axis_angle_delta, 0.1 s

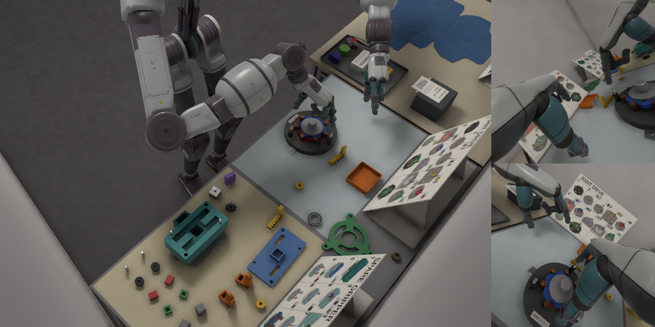R 528 77 963, 0 0 -100, 96 29 0, 85, tips 21 -13 152, 21 129 153, 9 55 93. L 621 259 967, 37 -34 -87, -64 58 -50, 73, tips 21 6 153, 21 -122 154, 9 -54 93. Base. Camera 1150 -829 2249, -40 38 -83, 66 75 3

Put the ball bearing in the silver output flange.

right position: 0.8 -0.7 0.0; rotation: -0.01 0.02 1.00 0.2; gripper: 6.8; thumb: 0.0 1.2 0.1; index: 0.0 -1.4 0.2; middle: 0.0 0.0 0.0
left gripper: 7.4; thumb: 0.0 0.0 0.0; middle: 0.0 0.0 -0.1
base: 0.0 0.0 0.0
